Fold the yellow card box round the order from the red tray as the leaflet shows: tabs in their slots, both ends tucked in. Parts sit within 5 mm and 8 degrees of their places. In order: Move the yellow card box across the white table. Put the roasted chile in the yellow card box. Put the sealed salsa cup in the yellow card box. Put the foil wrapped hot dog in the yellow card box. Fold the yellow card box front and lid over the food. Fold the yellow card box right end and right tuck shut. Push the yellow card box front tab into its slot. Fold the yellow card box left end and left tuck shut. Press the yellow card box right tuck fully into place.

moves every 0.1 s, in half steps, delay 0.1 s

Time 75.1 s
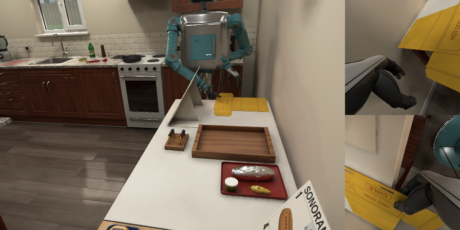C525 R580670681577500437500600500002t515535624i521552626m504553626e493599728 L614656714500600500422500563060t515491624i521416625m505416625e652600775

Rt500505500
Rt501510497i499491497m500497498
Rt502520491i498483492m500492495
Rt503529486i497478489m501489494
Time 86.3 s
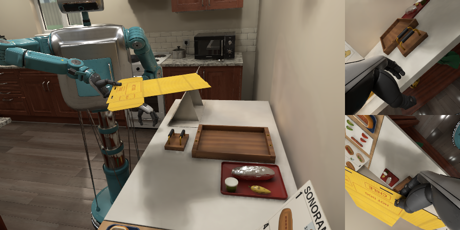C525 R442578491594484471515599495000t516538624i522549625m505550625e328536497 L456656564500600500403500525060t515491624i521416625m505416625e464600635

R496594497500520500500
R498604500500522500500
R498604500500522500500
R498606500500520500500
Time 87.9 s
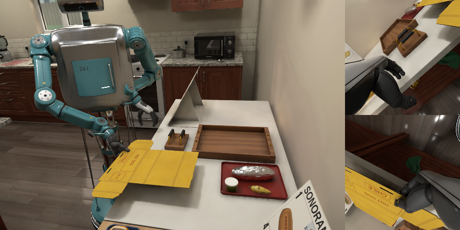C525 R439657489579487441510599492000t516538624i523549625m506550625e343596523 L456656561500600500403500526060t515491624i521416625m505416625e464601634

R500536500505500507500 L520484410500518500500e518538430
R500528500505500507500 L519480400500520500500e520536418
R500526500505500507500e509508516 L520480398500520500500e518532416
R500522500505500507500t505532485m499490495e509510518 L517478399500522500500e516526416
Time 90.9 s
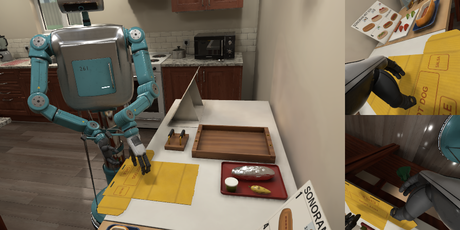C525 R422670502580498440502600499045t515516624i521576625m504577625e329602529 L456657461500600500438500578060t515491624i521416625m505416625e464603550

R491488496514514492500t500493500i500508500m500507500 L498534498
R485484495518518489500 L496540497
R483482493521522486500 L498534498
R483480495525526485500 L498528500
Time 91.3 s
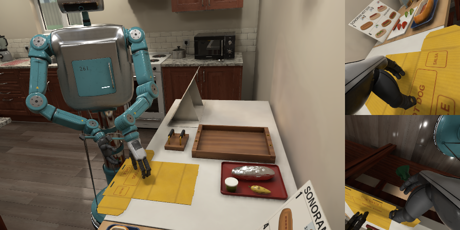C525 R419667501573499432509599508058t515510624i521584625m504584625e326602529 L456664460500600500438500578060t515491624i521416625m505416625e462603549

R483478495525526485500 L502520500
R483478495525526485500 L515510497
R485478493525524485500 L529508496i500499500
R485478491525524487500 L538508493i500498500m499498501
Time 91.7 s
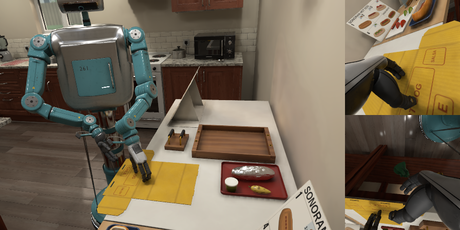C525 R415663500559505420523594524059t515510624i521584625m504584625e321602530 L458666460500600499438500578059t515491624i521418625m505417625e462603549

R485478491525524487500 L540508495i500497500
R483480493523526484500 L540508495
R483478493523526484500 L542508496m499497501
R485478493523526484500 L540508495
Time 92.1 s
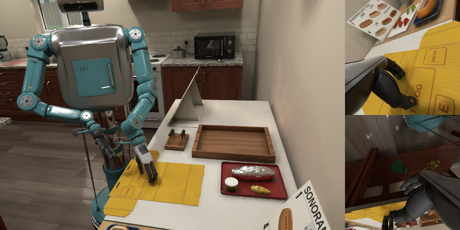C525 R411659498547513413537587533059t515510624i521584625m504584625e317602530 L464666458500600499438500578060t515491624i521416625m504418625e464602548

R487476491523526484500e486496497 L535504497t500499501i500498501m500496502
R487478491523526486500 L524484501
R486478489523528486500 L512460502m500496501
R487476491523528484500 L504440501i500502500m500500499
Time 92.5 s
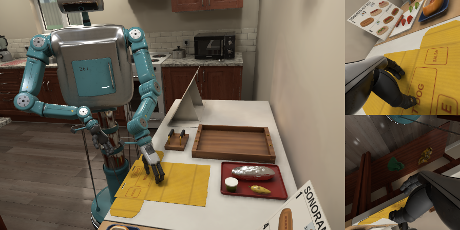C525 R407655497532525408553575539059t515510624i521584625m504584625e314601530 L470665457500600500438500578062t515491625i521414626m504415626e467601547

R487476493523526484500 L502432500500502498500t500499499i500500499m500503499
R485478493521526486500 L510434502501506496500t500493499i500505499m500509499e529492506
R485478491521528486500 L517440505501510496500t500491500i500510500m500511500
R487478491523528484500 L527448507501514496500t500497500i500503500m500501500
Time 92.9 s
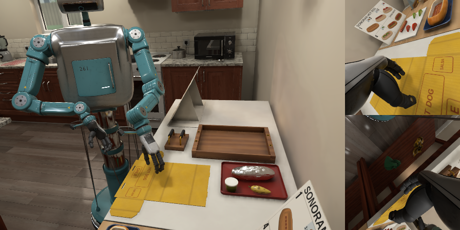C525 R404650495517537409569562538059t515510624i521584625m504584625e312601532 L471651457501600500439501579057t515488624i521416625m504418625e472600549

R487478493523528484500 L535456511503520494500t501487498i500509499m500503499
R485476491521528486500 L540462512503522493500t500498500i500504500m500503500
R486476489521528486500 L542466512502524492500t500494499i500506499m500505499
R486478489521528486500 L542466512502524492500t501485497i500512498m500508499
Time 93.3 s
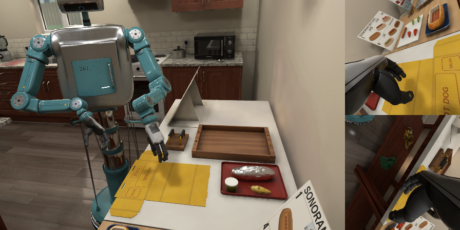C525 R400645493502552415584546530059t515510624i521584625m504584625e310601533 L480641459506600501452503588038t516478624i521426625m504425625e483598553

R485478491521528484500 L542466512502524492500t500502500i500499500m500500501
R485478491520528483500 L540466512502522492500m500498501
R485476491519528485500 L542466512502522492500t499510502
R486476489519530485500 L542466512502524492500
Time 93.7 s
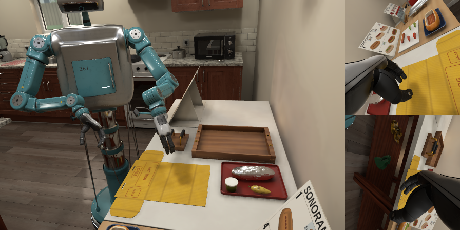C525 R396641492492565424593531517059t515510624i521584625m504584625e308602535 L489633462512599500468504595037t515478624i521427625m504426625e492594556

R486478489521530486500 L542466512502524492500
R485478491521528486500 L542466512502524492500
R483476491519528485500 L542466512502524492500
R484478489519530485500 L542466512502522492500
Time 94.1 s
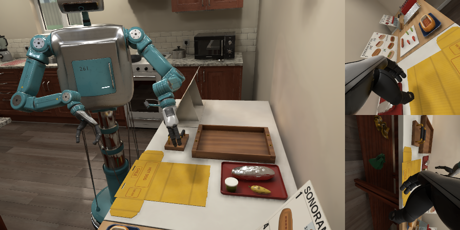C525 R393637490486577437598519501059t515510624i521584625m504584625e308602536 L498626464518598498486505599040t515481624i521425625m504426625e500589560

R484478489519530485500 L542468512502522492500
R482474488519530485500 L537472511503520494500
R478470488519530485500 L529478508501516496500
R476464485519530485500 L515486505500508498500
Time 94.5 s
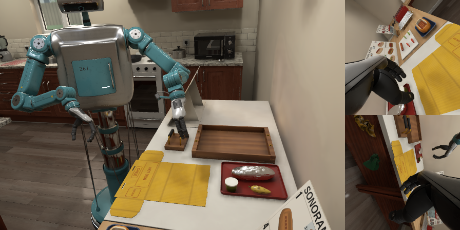C525 R389633489483585451598510483059t515510624i521584625m504584625e307602536 L506620466523597496500504600040t515481624i521425625m504426625e506584563

R472460484519530485500
R470456484517530485500
R470456484517528487500
R476464487512522490500
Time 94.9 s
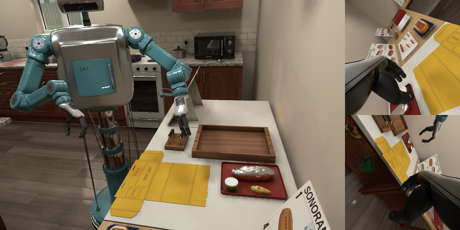C525 R384624487484593466593502463059t515510624i521584625m504584625e306602536 L508618467523597495504504600040t515481624i521425625m504426625e507583563

R482474490507516493500
R491486494505508497500
hold
hold
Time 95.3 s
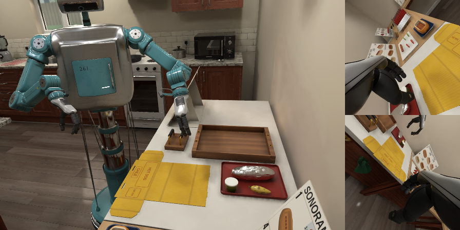C525 R380619485486596475588500452059t515510624i521584625m504584625e305601535 L508618467523597496504504600040t515481624i521425625m504426625e507583563

R500502500
hold
B507502497
B520506493
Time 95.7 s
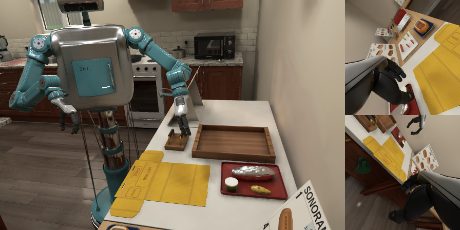C525 R380619485486596475588500452059t515510624i521584625m504584625e306601534 L508618466523597495504504600040t515481624i521425625m504426625e507583562

B534511489
B545514485
B552516483
B555516482
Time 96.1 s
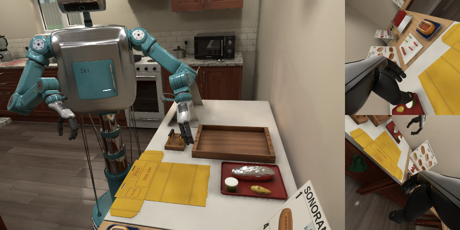C525 R384619467485596476585500448059t515510624i521584625m504584625e311601520 L511619443523597494508504600040t515481624i521425625m504426625e514583540

B554516482
B550514483
L500500500 B541512486
B529509490
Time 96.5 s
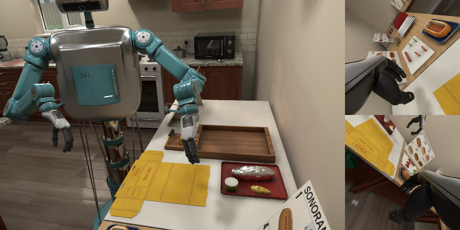C525 R387619446483596477583501444059t515510624i521584625m504584625e317601503 L512619415523597494513503599040t515481624i521425625m504426625e521583512

B515505494
hold
hold
hold
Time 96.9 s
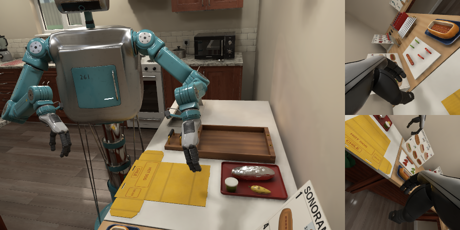C525 R387619443483596477582500443059t515510624i521584625m504584625e318601501 L512618411523597493514504599040t515481624i521425625m504426625e522583507

hold
hold
hold
hold
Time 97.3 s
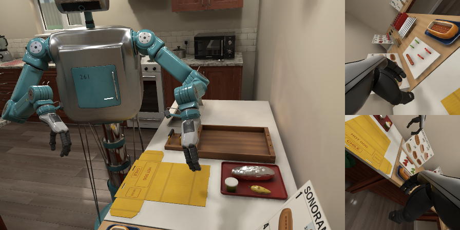C525 R387619443483596477582500443059t515510624i521584625m504584625e318601501 L512619411523597493514504599040t515481624i521425625m504426625e522583508

hold
R500510500e498508498 L500510500e498512500
R500526500e496522496 L500526500e498530500
R500542500e496538496 L500542500e498546498
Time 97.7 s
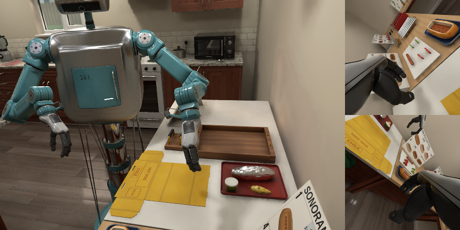C525 R387622443483596477582500443059t515510624i521584625m504584625e318603500 L512621411523597493514504599040t515481624i521425625m504426625e521586508

R500552498e496544498 L500552498e498552498
R500556498e496546500 L500558500e496554500
R500548500e496544498 L500550500e498548500
R500542502e498542496 L500544500e500546498
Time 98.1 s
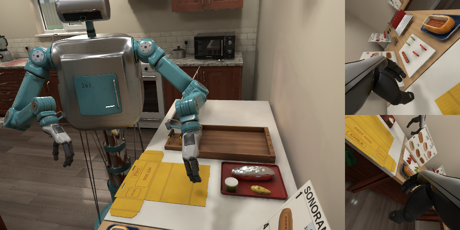C525 R387633443483596477582500443059t515510624i521584625m504584625e317612500 L512633411523597493514504599040t515481624i521425625m504426625e521597508

R500540500e499542494 L500540500e502544498
R500540500e499542494 L500538500e502546498
R500530500e499540488 L500528500e504542496
R500514500e499526488 L500514500e502528496
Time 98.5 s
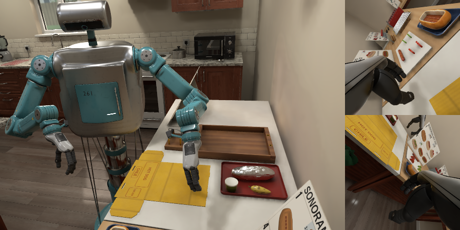C525 R387640443483596477582500443059t515510624i521584625m504584625e317619499 L512640411523597493514504599040t515481624i521425625m504426625e521604507

hold
hold
R500502502
hold
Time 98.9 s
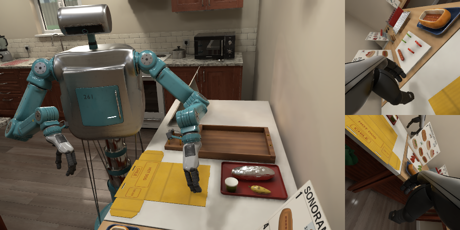C525 R387641443483596476582500443059t515510624i521584625m504584625e316622498 L512640411523597493514504599040t515481624i521425625m504426625e522608507

L502502500
L521502508500504498500
L549504516500508498500
L576506527500510496500
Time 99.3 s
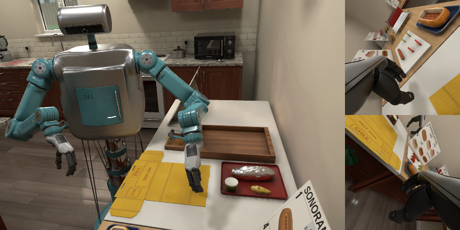C525 R387641443483596477582500443059t515510624i521584625m504584625e316622498 L515641412523597493516504599040t515481624i521425625m504426625e523607508

L596506532500514496500
L605506535501516494500
L609506535501516494500
L607506535501516494500
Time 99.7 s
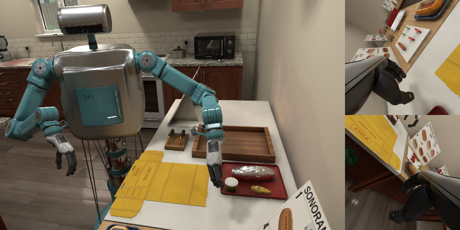C525 R387641443483596477582500443059t515510624i521584625m504584625e316622498 L539642419526596490528502596040t515481624i521425625m504426625e532599517

L607506535501516494500
L605506535501514494500
L601508535501514494500
L582506529500512496500
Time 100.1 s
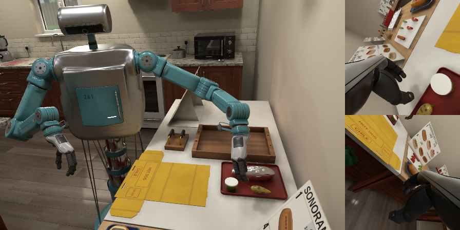C525 R387641443483596477582500443059t515510624i521584625m504584625e316622498 L561643426528595487538501592040t515481624i521425625m504426625e535594520

L560504521500510496500
L533500511
L512500503502502498500
hold
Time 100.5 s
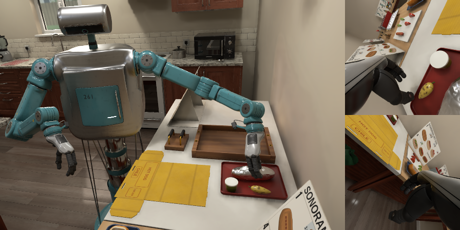C525 R387641443483596477582500443059t515510624i521584625m504584625e316622498 L570644428529595486543501590040t515481624i521425625m504426625e535593518

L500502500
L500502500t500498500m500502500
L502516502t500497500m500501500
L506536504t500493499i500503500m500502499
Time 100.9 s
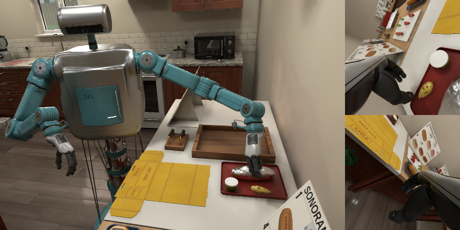C525 R387641443483596477582500443059t515510624i521584625m504584625e316622498 L570645428529595486543500590038t515479624i521425625m504427625e535594517

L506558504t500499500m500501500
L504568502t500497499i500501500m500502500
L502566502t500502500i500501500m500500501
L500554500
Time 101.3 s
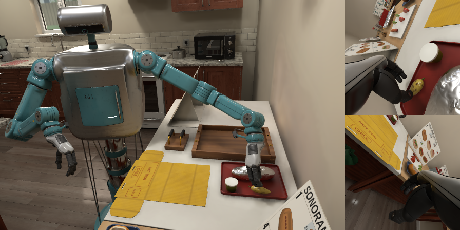C525 R387641443483596477582500443059t515510624i521584625m504584625e316622498 L571656429529595486543500590033t515476624i521428625m504428625e532598515

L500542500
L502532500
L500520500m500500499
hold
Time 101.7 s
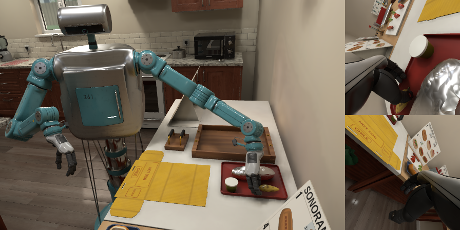C525 R387641443483596477582500443059t515510624i521584625m504584625e316622498 L571664429529595486543500590034t515478624i521429625m504429625e529601511

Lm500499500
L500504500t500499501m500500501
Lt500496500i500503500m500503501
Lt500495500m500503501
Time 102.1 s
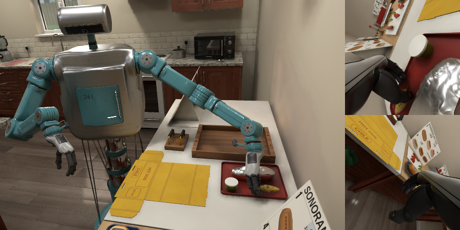C525 R387641443483596477582500443059t515510624i521584625m504584625e316622498 L571665429529595486543500590032t515477625i521430625m504430625e528601511

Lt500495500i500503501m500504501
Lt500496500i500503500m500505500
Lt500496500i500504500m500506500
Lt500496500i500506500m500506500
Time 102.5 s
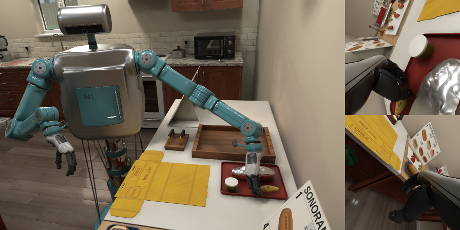C525 R387641443483596477582500443059t515510624i521584625m504584625e316622498 L571665429529595486543500590023t515472624i521432625m504435626e528601511

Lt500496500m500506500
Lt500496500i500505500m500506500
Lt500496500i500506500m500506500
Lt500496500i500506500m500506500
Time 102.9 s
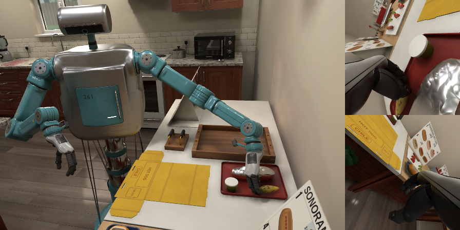C525 R387641443483596477582500443059t515510624i521584625m504584625e316622498 L571664429529595486543500590012t515467624i521437626m504443626e528601511

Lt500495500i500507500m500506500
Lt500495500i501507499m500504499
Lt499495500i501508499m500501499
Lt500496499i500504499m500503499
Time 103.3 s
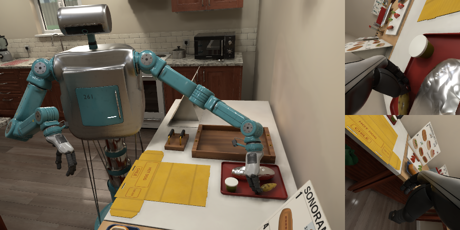C525 R387641443483596477582500443059t515510624i521584625m504584625e316622498 L571664429529595486543500590000t516462625i521446626m504448626e528601511

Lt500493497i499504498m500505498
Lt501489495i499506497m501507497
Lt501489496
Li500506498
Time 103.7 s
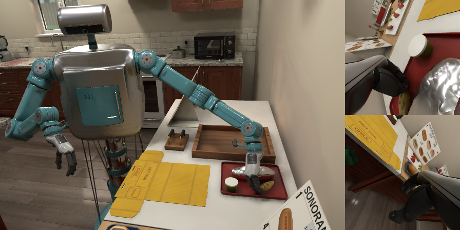C525 R387641443483596477582500443059t515510624i521584625m504584625e316622498 L571665429529595486543500590000t516459623i521449624m504450625e528601511

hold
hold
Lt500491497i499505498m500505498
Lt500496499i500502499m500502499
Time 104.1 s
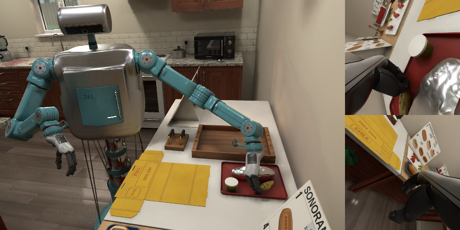C525 R387641443483596477582500443059t515510624i521584625m504584625e316622498 L571665429529595486543500590000t516459624i521449624m504450625e528601511

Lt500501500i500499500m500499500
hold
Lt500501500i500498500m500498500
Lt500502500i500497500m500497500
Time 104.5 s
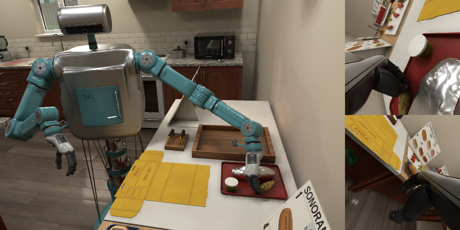C525 R387641443483596477582500443059t515510624i521584625m504584625e316622498 L571665429529595486543500590000t516461624i521449624m504448626e528601511

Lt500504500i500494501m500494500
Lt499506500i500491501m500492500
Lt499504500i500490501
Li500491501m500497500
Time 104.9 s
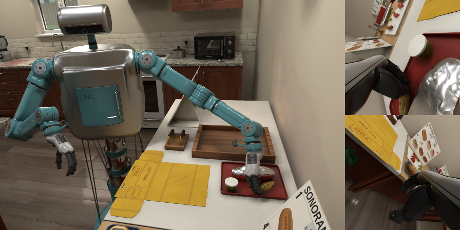C525 R387641443483596477582500443059t515510624i521584625m504584625e316622498 L571665429529595486543500590009t516466624i521443624m504441626e528601511

Lt500502500i500492501m500498500
L506488499t500507500i500488501m500493500
L512470495t500512500i500483500m500488500
L517454493i500491500
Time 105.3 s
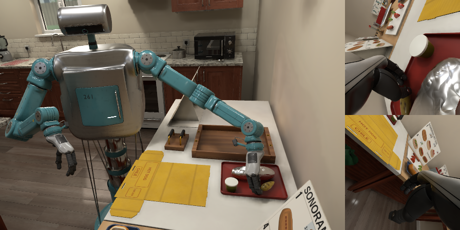C525 R387641443483596477582500443059t515510624i521584625m504584625e316622498 L572663429529595486543500590023t516471624i521431625m504435626e529601511

L519452494i500499500
L519452492i500504500
L519454492
L517456493
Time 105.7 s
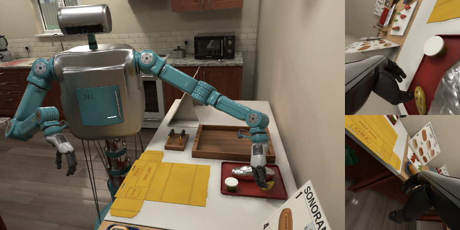C525 R387641443483596477582500443059t515510624i521584625m504584625e316622498 L575653427529595486543500590036t515478624i521427625m504427626e530596509

L514460495
L510474497
L504490498
hold
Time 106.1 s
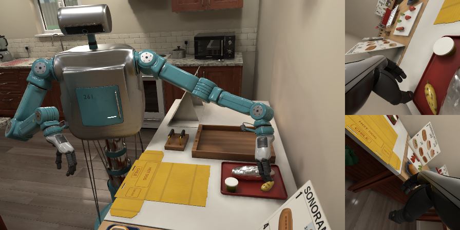C525 R387641443483596477582500443059t515510624i521584625m504584625e316622498 L578646426529595487543500590036t515479624i521428625m504427626e531592507

hold
L500500500500492502500t500502500i500499500m500499499
L502502502500482504500
L504504504499474508500m500499500
L504504504499468510500
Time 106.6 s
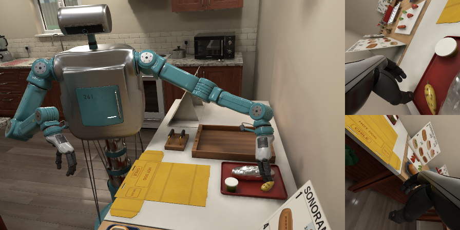C525 R387641443483596477582500443059t515510624i521584625m504584625e316622498 L578646426529595488537500593038t515480624i521427625m504427625e532593508

L504504504499464510500
L504504504499464510500
L503504506499466510500
L503504506499464510500
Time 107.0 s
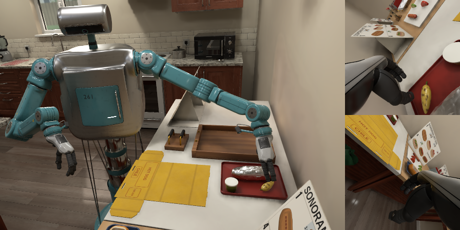C525 R387641443483596477582500443059t515510624i521584625m504584625e316622498 L579647428523597495510503600039t515480624i521427625m504426625e533594513

L503504506499464510500
L504502504499464510500
L506504504499464510500
L506504504499464510500
